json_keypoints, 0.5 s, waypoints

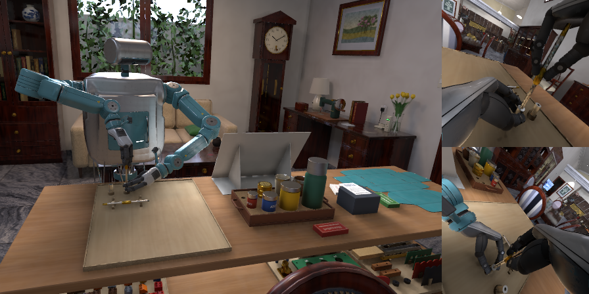R 453 -75 965, -1 1 -100, 97 22 -1, 2, tips 14 38 124, 25 56 127, 6 53 125. L 457 -71 865, -31 -85 -42, -94 34 0, 10, tips 14 -34 124, 23 -58 125, 6 -59 125. Base. Camera 1665 -282 1391, -85 44 -28, 45 89 6
{"right": {"points": [454.7, -75.8, 1085.3, 442.5, -77.1, 965.4, 463.9, -72.3, 965.2], "thumb": [13.8, 37.7, 124.4], "index": [24.5, 56.4, 126.6], "middle": [5.9, 52.8, 124.6]}, "left": {"points": [493.8, 31.8, 915.0, 442.5, -65.5, 864.7, 470.7, -75.7, 864.7], "thumb": [14.3, -33.7, 123.9], "index": [23.3, -58.0, 125.3], "middle": [6.2, -59.3, 125.1]}, "base": [0.0, 0.0, 0.000]}

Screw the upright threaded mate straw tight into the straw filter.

{"right": {"points": [452.8, -74.6, 1084.1, 446.5, -66.3, 964.1, 459.4, -81.6, 964.0], "thumb": [19.8, 52.7, 119.4], "index": [21.5, 43.4, 121.6], "middle": [5.5, 50.1, 122.8]}, "left": {"points": [493.9, 32.1, 914.4, 447.1, -67.0, 864.4, 465.9, -73.9, 864.4], "thumb": [15.1, -47.7, 119.2], "index": [22.3, -51.6, 122.7], "middle": [5.8, -51.9, 121.9]}, "base": [0.0, 0.2, 0.000]}
